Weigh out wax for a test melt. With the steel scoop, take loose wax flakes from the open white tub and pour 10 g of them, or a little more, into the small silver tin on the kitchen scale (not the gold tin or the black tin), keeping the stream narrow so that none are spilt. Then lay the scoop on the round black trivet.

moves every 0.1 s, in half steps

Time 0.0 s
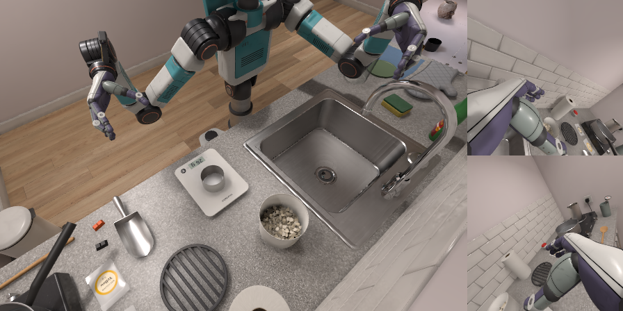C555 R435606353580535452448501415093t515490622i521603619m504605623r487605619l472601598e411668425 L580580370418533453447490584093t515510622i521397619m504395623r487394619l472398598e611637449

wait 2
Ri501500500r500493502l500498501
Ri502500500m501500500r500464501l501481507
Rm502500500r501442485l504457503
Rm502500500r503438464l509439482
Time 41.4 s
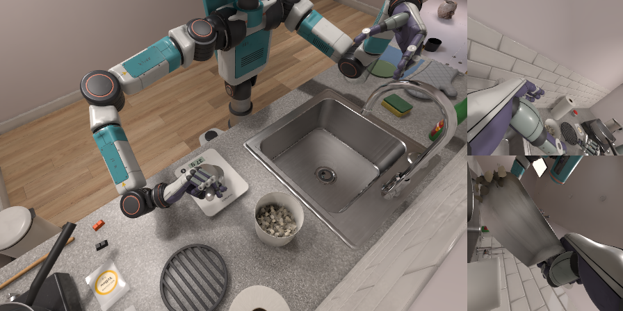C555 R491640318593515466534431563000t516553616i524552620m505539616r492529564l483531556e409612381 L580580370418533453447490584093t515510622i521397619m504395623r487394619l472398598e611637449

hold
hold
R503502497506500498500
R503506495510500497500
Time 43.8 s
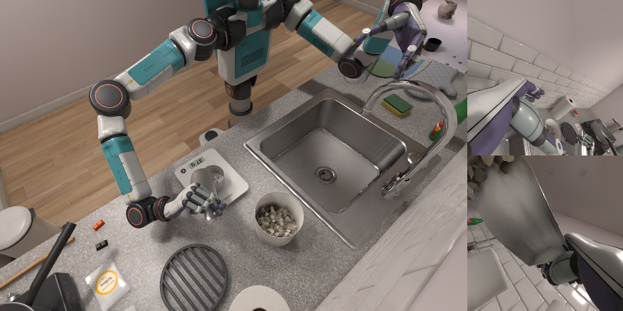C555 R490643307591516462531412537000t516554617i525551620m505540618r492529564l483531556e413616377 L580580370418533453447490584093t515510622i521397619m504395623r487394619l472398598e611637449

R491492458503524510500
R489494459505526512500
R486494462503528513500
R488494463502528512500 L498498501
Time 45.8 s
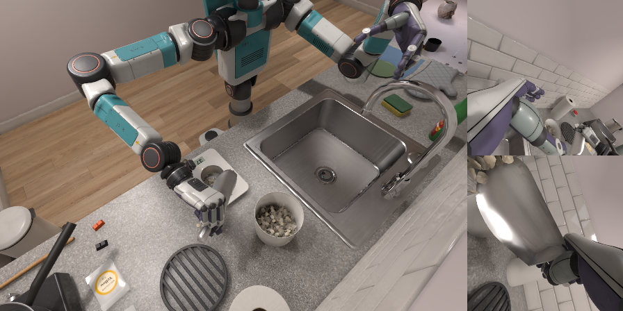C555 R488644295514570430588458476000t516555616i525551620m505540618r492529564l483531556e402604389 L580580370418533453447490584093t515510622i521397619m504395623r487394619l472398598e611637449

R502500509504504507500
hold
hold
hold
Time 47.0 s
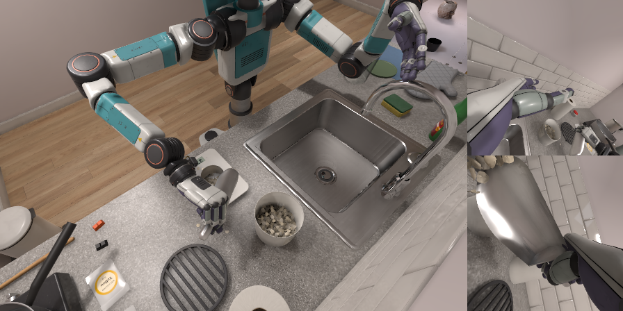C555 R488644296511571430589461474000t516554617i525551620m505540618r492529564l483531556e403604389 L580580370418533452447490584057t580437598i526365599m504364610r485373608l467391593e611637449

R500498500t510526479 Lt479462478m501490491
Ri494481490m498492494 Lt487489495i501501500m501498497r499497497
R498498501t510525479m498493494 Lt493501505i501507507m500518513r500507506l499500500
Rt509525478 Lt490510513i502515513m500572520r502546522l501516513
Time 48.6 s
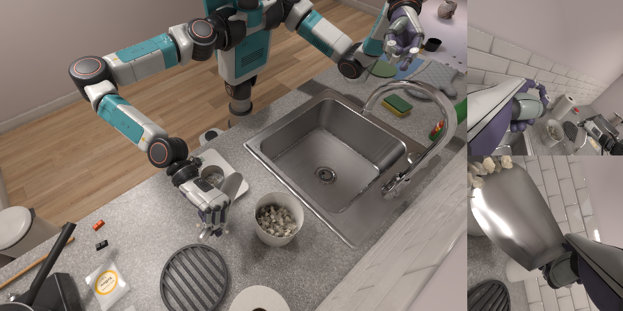C555 R489642293507571430587461469000t513552616i520548619m504536613r492529563l483531556e404606386 L578582368419538455451497587000t533422594i529389615m505471574r492474569l481472566e611637448

R515482477500516500500t506524485m500497500 L483516480488514473500
R521486472500516500500i496484492 L484518477487516472500
R524488472500518500500 L482516479488516471500e511488507
R522494474500520500500i495483491m499495497 L482516481488514471500e516482510
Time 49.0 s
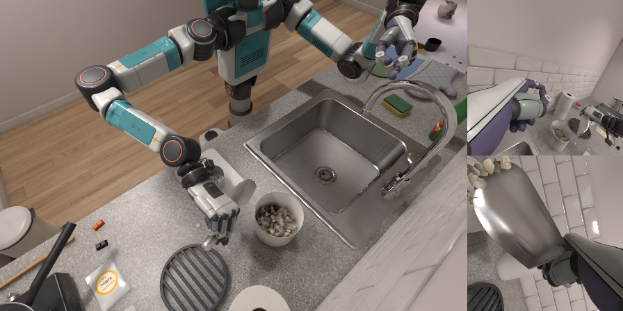C555 R493639287497572430582461457000t514553616i523548619m505538616r492529563l483531556e410609380 L574586363425553461464517592000t533422594i529389615m505471574r492474569l481472564e611636448

R519498476500518500500t506524485 L483516483487514472500e507488502
R519502479500518500500 L479516481488516471500
R515504480498518501500 L476516481488516471500
R516504482498514501500 L479516481488516473500
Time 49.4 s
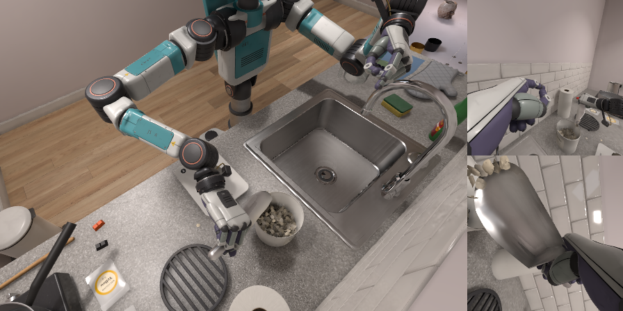C555 R497640281487571431575461446000t515554617i524548619m505538616r492529563l483531556e417613374 L570591359434566464481532593000t533422594i529389615m505471574r492474569l481472564e611633447

R517506486500512500500 L479516481488516473500
R515508487500512500500 L479518481488516471500e505482496
R512510490500512500500 L479518481487516469500e511474501
R511508491499510498500t506524484m499494496 L479518481488516471500
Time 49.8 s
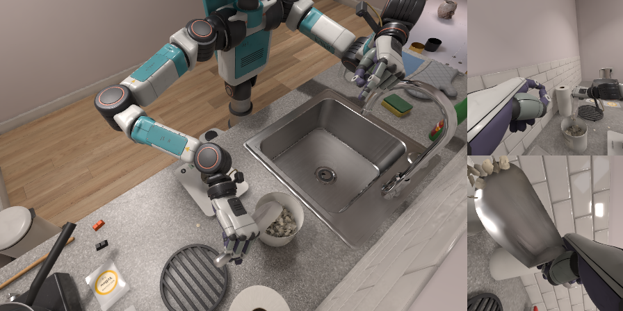C555 R500642278481571432570462440000t515554617i524548619m505538616r492529563l483531556e423616369 L566595354446577465501542591000t533422594i529389615m505471574r492474569l481472564e612630446

R508506494 L477516482487516472500
R505506496500502500500 L477516482487514472500e495488491
L480516483490514472500e505474496
Rt506524483 L480518483488516471500e502478496
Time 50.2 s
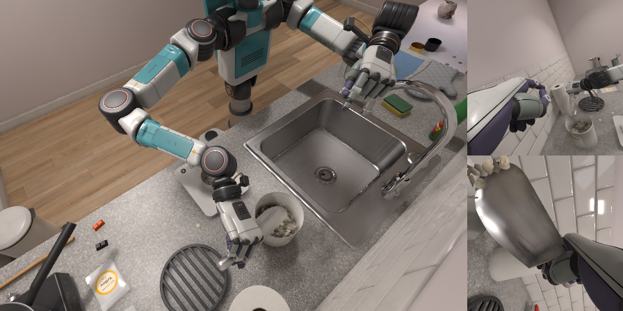C555 R501643277479571433568461438000t515554617i524548619m505538616r492529563l483531556e425617368 L562600350459584464522548585000t533422594i529389615m505471574r492474569l481472564e611626444

L479520481488516471500e494486490
L476518481488516471500
L479518481487516472500
L480518483487516472500
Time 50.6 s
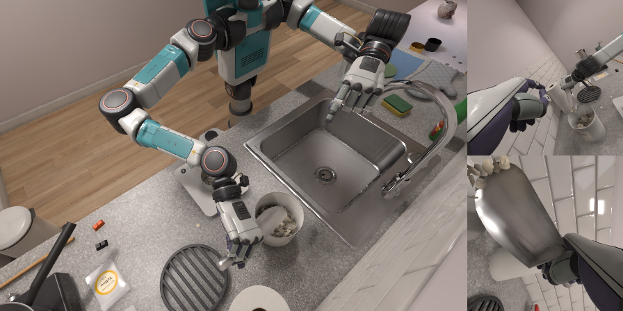C555 R501643277479571433568461438000t515554617i524548619m505538616r492529563l483531556e425617368 L558604346473588460541548578000t533422594i529389615m505471574r492474569l481472564e609623441

L479518484488516471500
Rt507524483 L477518482488516471500
L476520481488516471500
L479522481488516471500
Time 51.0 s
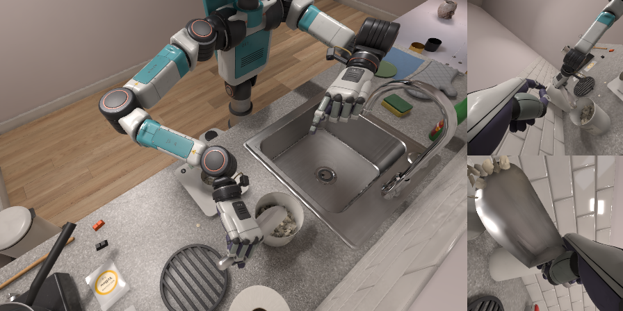C555 R501643277479571433568461438000t515554617i524549619m505538616r492529563l483531556e425617368 L553609341489588454563542566000t533422594i529389615m505471574r492474569l481472564e606622437

L480520483487516472500
L482520481487514472500
L483524480488514471500
L482528479488516471500
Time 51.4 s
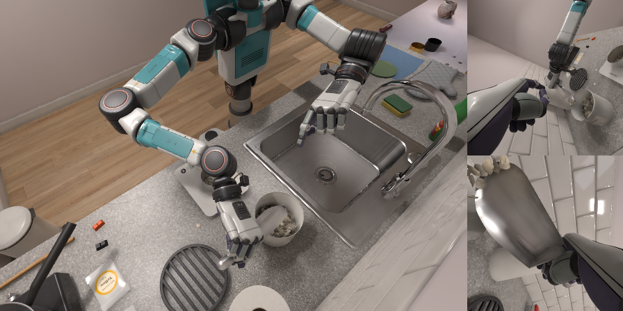C555 R501643277479571433568461438000t515554617i524549619m505538616r492529563l483531556e425617368 L550614336503584446578531554000t533422594i529389615m505471574r492474569l481472564e602621434

L484530477487516472500
L485530476488516473500
Rt507524482 L484530477490516472500
L484532477488514471500
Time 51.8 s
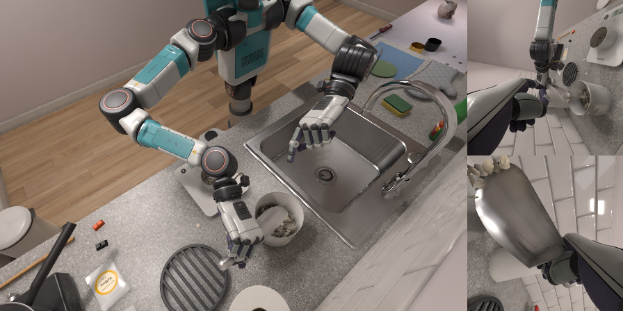C555 R502643277479571433568461438000t515554617i524549619m505538616r492529563l483531556e425617368 L547621330514578438589517541000t533422594i529389615m505471574r492474569l481472564e599621432

R498498501 L485532476486516470500
Ri494482490 L487534475487516472500
R498498501 L486530477489514475500
R498498501 L489522483490512479500e491490492
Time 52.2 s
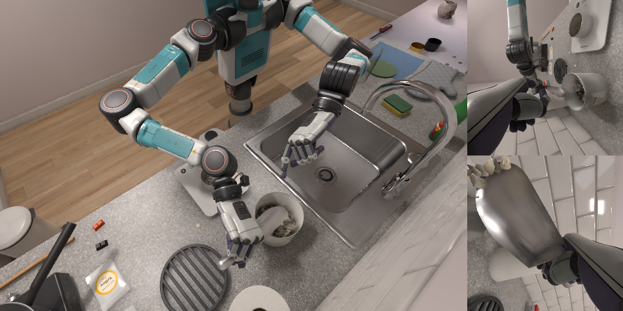C555 R501643277479571433568461438000t515554617i523548619m505538616r492529563l483531556e425617368 L544628324522567429596500529000t533422594i529389615m505471574r492474569l481472564e595621429

L491516489494508484500e497484497
Rt508524482 L496510493497504490500e502482499
L499506498498502494500e503488500
Ri494483491 Le503494500
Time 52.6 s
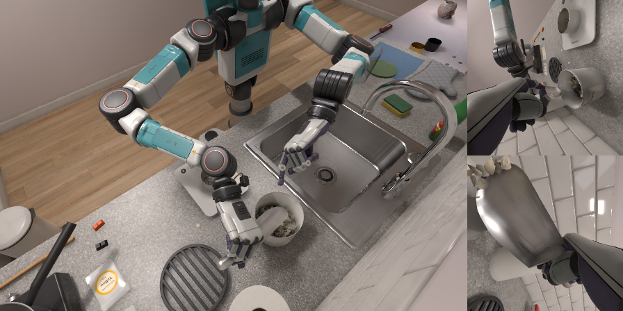C555 R501643277479571433568461438000t515554617i523548619m505538616r492529563l483531556e425617368 L543631322525563426596492525000t533422594i529389615m505471574r492474569l481472564e595618428

hold
L500500500
Ri493482490
hold
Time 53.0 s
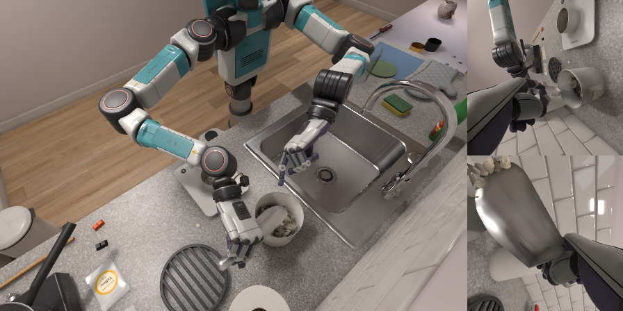C555 R501643277479571433568461438000t515555616i524548619m505538616r492529563l483531556e425617368 L543631322525563426596492525000t533422594i529389615m505471574r492474569l481472564e595617428

hold
hold
L498498504
Rt508525482
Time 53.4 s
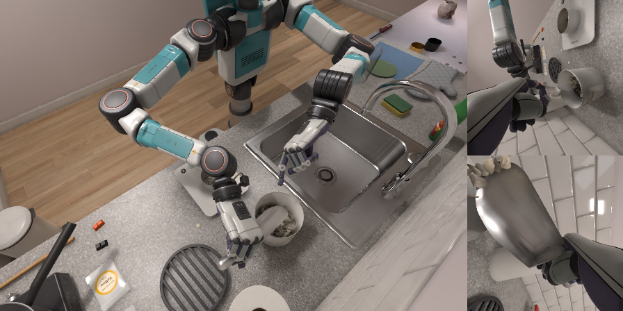C555 R501643277479571433568461438000t515555616i524548619m505538616r492529563l483531556e425617368 L543631322524563426596492525000t533422594i529389615m505471574r492474569l481472564e595618428

hold
hold
hold
R500496503 L499500498
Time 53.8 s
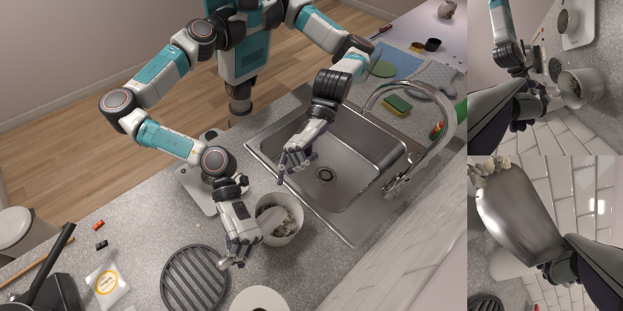C555 R501643277479571433568461438000t515555617i524548619m505538616r492529563l483531556e424617368 L542631322524563426596492525000t533422594i529389615m505471574r492474569l481472564e595618428

R501498502 L501504492
R504500499 L503508485
L500510482e489492493
L500510482e491484492
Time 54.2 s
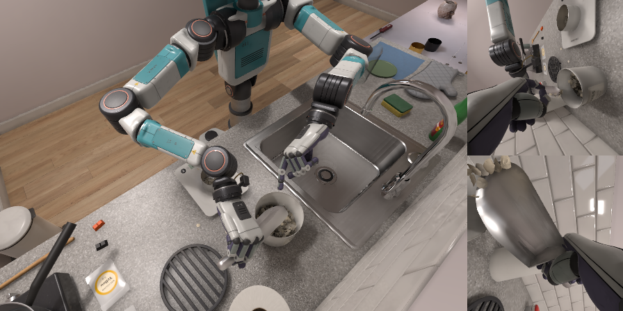C555 R501643277479571433568461438000t515555617i524548619m505538616r492529563l483531556e425617368 L543632319524563426596493525000t533422594i529389615m505471574r492474569l481472564e593617427

Rt509525481 L502508480e491488495
L500510479e485492492
R498498501502502499500 L496510480e484490490
L499510483e486494493
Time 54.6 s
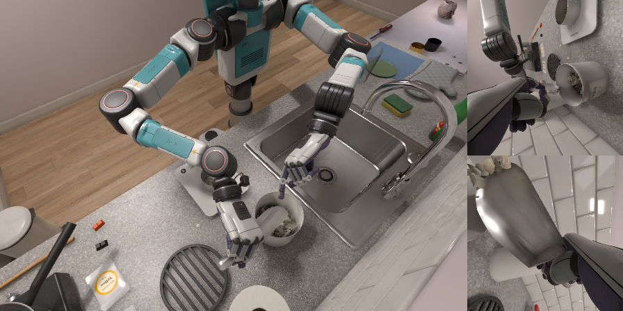C555 R501643277479571433568461437000t515555616i524548619m505538616r492529563l483531556e425617368 L543635314524563426596492525000t533422594i529389615m505471574r492474569l481472564e590614425

R498496501500500500500 L500510487e491494495
L501508492e496492498
R501498502 L500508497e500492500
R501498502 L502508499e503492503
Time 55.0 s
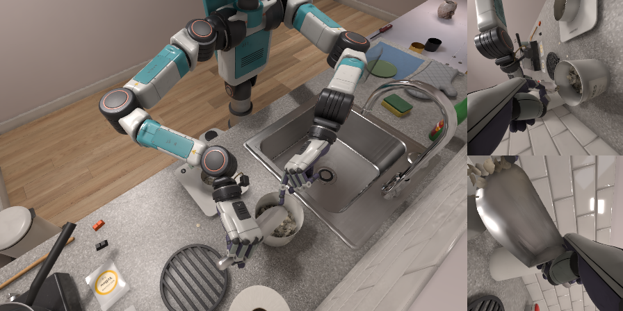C555 R501643277479571433568461437000t515555616i524548619m505538616r492529563l483531556e425617368 L543637312524563426596492525000t533422594i529389615m505471574r492474569l481472564e588613424

L503508500e502492499
L503508500e502492499
L503508500e502492499
L502508499e500496500
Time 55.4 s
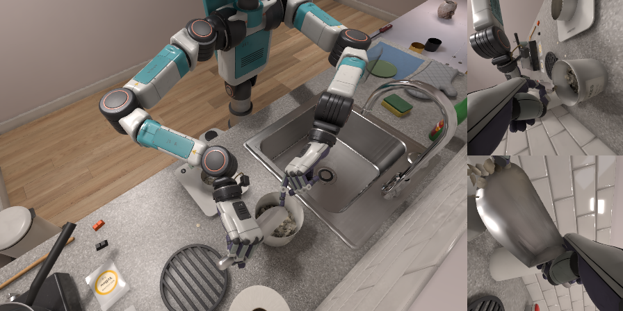C555 R501643277479571433568461437000t515555616i524548619m505538616r492529563l483531556e425617368 L543639311525563426596492526000t533422594i529389615m505471574r492474569l481472564e589611424

L502508499e499496498
L500508500
Rt509526480 L502506499
L502506499
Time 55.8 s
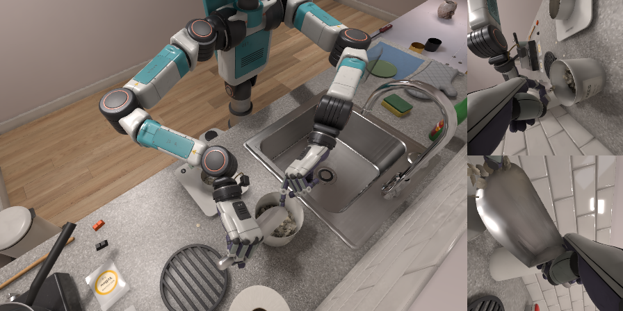C555 R501643277479571433568461437000t515555616i524548619m505538616r492529563l483531556e425617368 L544641311525563426596492526000t533422594i529389615m505471574r492474569l481472564e589611424

L502506499
L502506499
hold
hold
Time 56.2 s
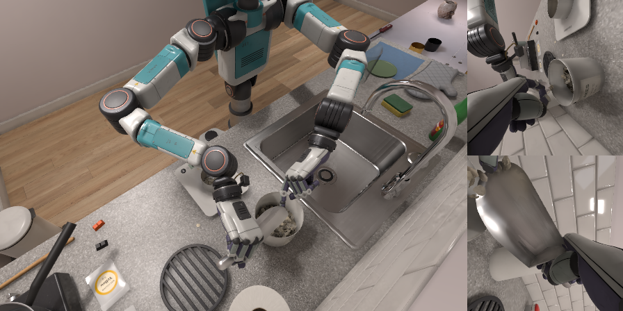C555 R501643277479571433568461437000t515555616i524548619m505538616r492529563l483531556e425617368 L544643311524563426596492525000t533422594i529389615m505471574r492474569l481472564e588612424

hold
Rt510526480
hold
hold
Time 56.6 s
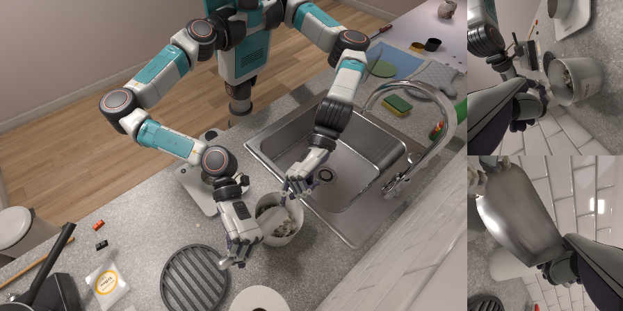C555 R501643277479571433568461437000t515555616i524548619m505538616r492529563l483531556e425617368 L544643311524563426596492525000t533422594i529389615m505471574r492474569l481472564e588612424

L501502502
hold
L503504500
L502506499
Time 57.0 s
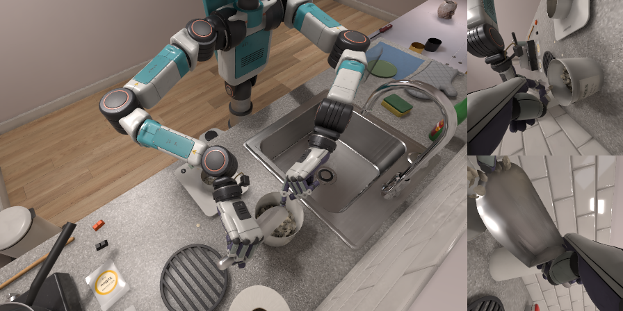C555 R501643277479571433568461437000t515555616i524548619m505538616r492529563l483531556e425617368 L544643310524563426596492525000t533422594i529389615m505471574r492474569l481472564e588612424

L502508499
L502508499
L502508499
L500508500
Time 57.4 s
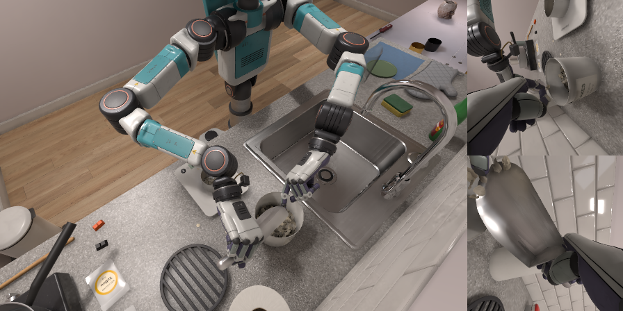C555 R501643277479571433568461437000t515555616i524548619m505538616r492529563l483531556e425617368 L545645310524563426596492525000t533422594i529389615m505471574r492474569l481472564e588614424

Rt510526479 L500508500
L499508498
L499508498
Ri493482490 L499508498
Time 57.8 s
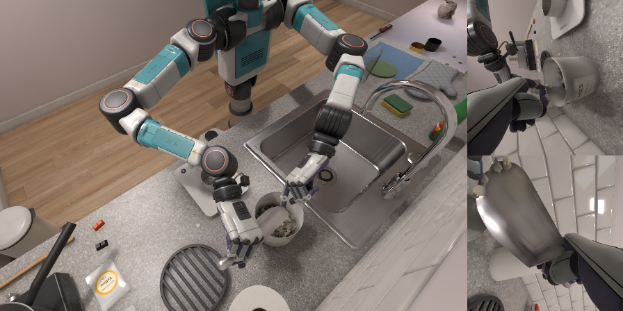C555 R501643277479571433568461437000t515555616i524548619m505538616r492529563l483531556e425617368 L545648309524563426596492525000t533422594i529389615m505471574r492474569l481472564e587615424

L497506497
L496504498
R498498501 L496506498
L496508495
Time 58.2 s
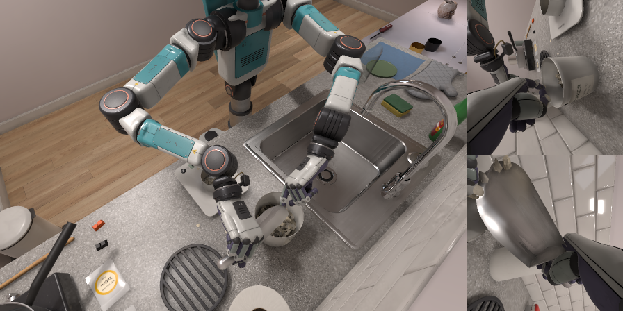C555 R501643277479571433568461437000t515555616i524548619m505538616r492529563l483531556e425617368 L544649309524563426596492525000t533422594i529389615m505471574r492474569l481472564e586616423

R498498501 L493506495
L493504498
L495506497
L496506495
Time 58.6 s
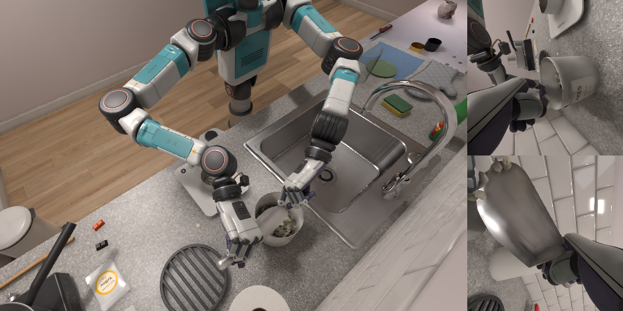C555 R501643277479571433568461437000t515555616i524548619m505538616r492529563l483531556e425617368 L543651308524563426596492525000t533422594i529389615m505471574r492474569l481472564e584617422

R503498500 L497506497
R501498502 L496504498
Rt511526479 L497504497
L499504496
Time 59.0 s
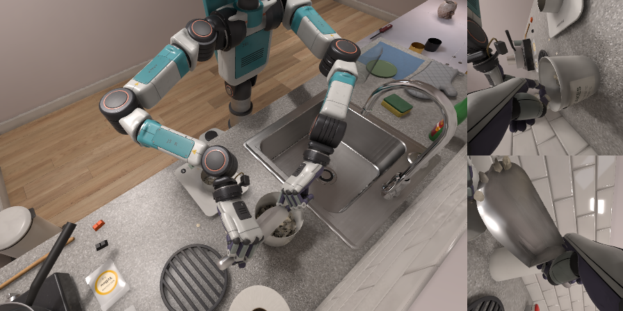C555 R501643277479571433568461437000t515555616i524548619m505538616r492529563l483531556e425617368 L542652307524563426596492525000t533422594i529389615m505471574r492474569l481472564e582618422

L496506495
L496506495
L497504497
hold
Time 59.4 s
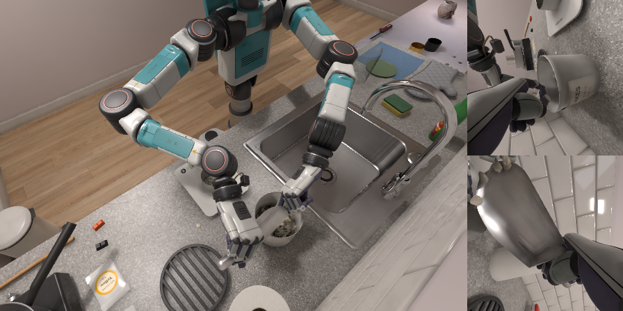C555 R501643277479571433568461437000t516555616i524548619m505538616r492529563l483531556e425617368 L542654305524563426596492525000t533422594i529389615m505471574r492474569l481472564e580619421

hold
L500498500
hold
Rt511527479
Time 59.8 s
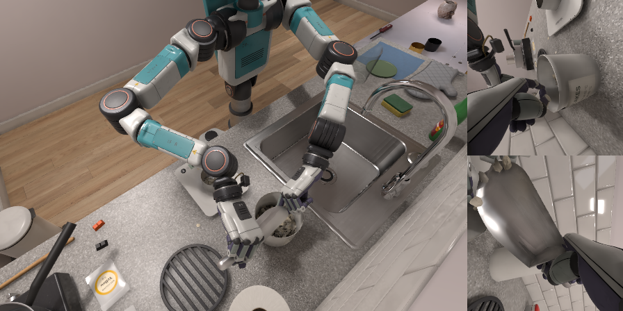C555 R502643277479571433568461437000t516555616i524548619m505538616r492529563l483531556e425617368 L542654305524563426596492525000t533422594i529389615m505471574r492474569l481472564e580619421

hold
hold
R500500500t511527478 L503500500
R503500500 L507500499
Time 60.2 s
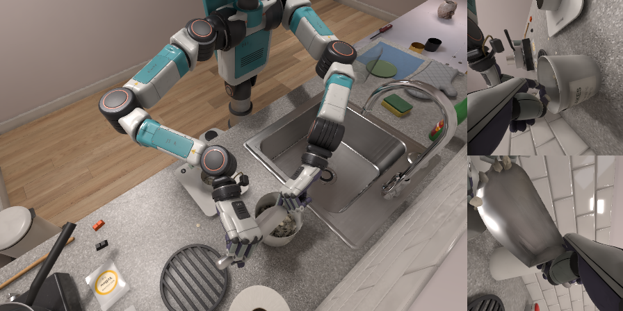C555 R501643277479571433568461437000t516555616i524548619m505538616r492529563l483531556e424617368 L541654305524563426596492525000t533422594i529389615m505471574r492474569l481472564e580619421

R503498500
hold
hold
R497498503
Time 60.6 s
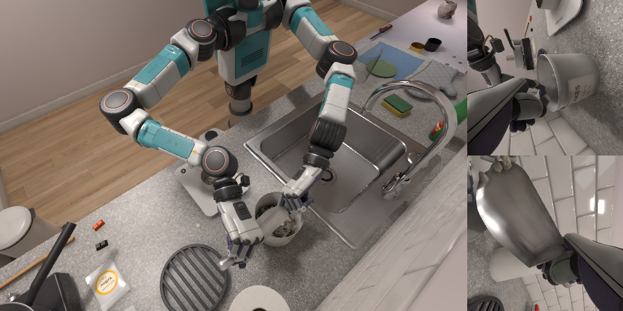C555 R502643277479571433568461437000t516555616i524548619m505538616r492529563l483531556e425617368 L542654305525563426596492526000t533422594i529389615m505471574r492474569l481472564e580619421

hold
hold
hold
L500496506
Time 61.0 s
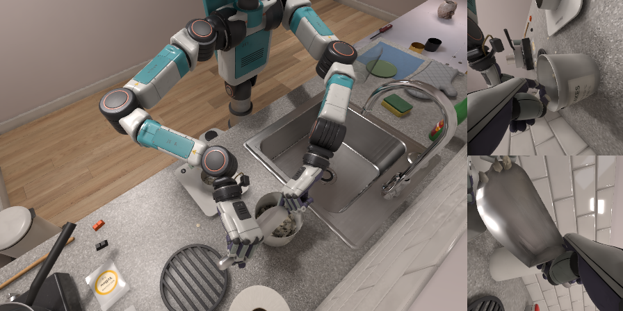C555 R501643277479571433568461437000t516555616i524548619m505538616r492529563l483531556e425617368 L542654305525563426596492526000t533422594i529389615m505471574r492474569l481472564e580619421

L501494510
L503492516497498500500
L502492522494498500500e534486513
L501488526495496497500e536476515
